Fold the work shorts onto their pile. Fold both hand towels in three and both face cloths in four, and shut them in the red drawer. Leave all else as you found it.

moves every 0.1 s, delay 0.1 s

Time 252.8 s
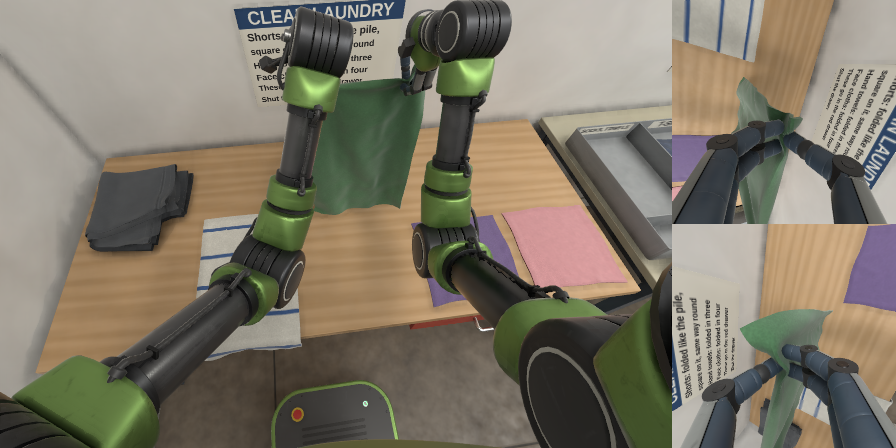C558 R535604405495591541537540416000t500492642i512506644m488508645e547630317 L484604398494591541474459587000t500507642i512492644m488492644e469622303 E492558

R493505538504500501500 L493504538504500500500
R493504537504500501500 L493504538504500500500
R493504536504500501500 L493504537504500500500
R493503537505500500500 L493504537504500500500t500482490
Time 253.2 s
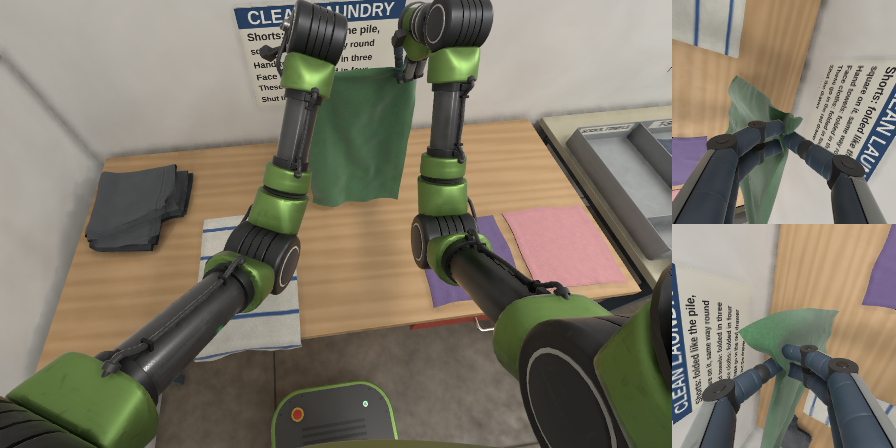C558 R533606418494589544536543418000t500492642i512506644m488508645e546627319 L482606411494589544474456586000t500507642i512492644m488492644e467618307 E492558

R493504538505499500500 L493504538505500500500
R492504538505499500500 L492504538505500500500
R492504538 L492504538504500500500
R492504537504500501500 L492504538504500501500
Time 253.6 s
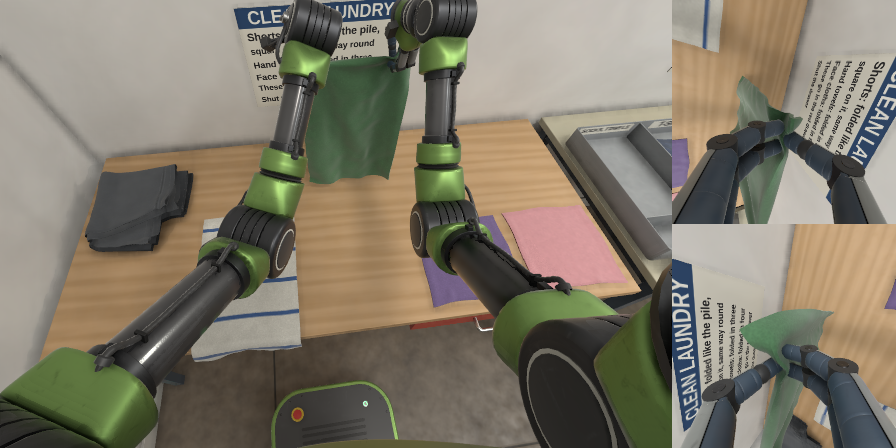C558 R531607431494587548537547420000t500492642i512506644m488508645e545622323 L480608424493587548474452584000t500507642i512492644m488492644e466612311 E492558

R493504537504500501500 L493504538504500500500
R493504537505500501500 L493504537505500500500
R492504537505500500500m500485493 L493504537505501500500
R492504537505500500500 L493504537i500514494
